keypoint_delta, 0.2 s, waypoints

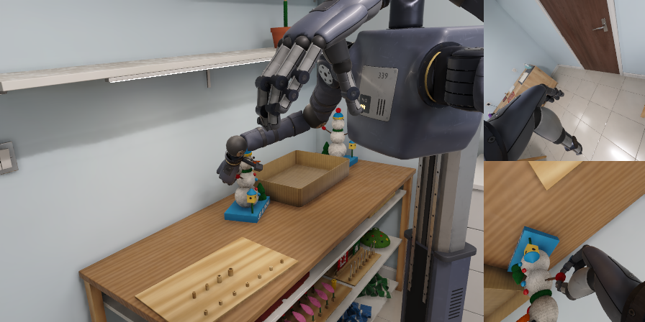R -47 530 1463, 21 39 90, -60 78 -20, 6, tips 15 31 124, 16 59 125, 7 45 63, -10 43 56, -22 41 51. L 78 91 463, 0 100 0, 95 0 32, 96, tips 15 12 123, 21 -106 124, 4 -106 125, -13 -107 122, -28 -104 102. Camera 1489, -1 30 95, 100 5 0

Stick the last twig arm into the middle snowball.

R500500500497505498504495501t501511497i502488496m500500500r500500500l500500500 L500500500
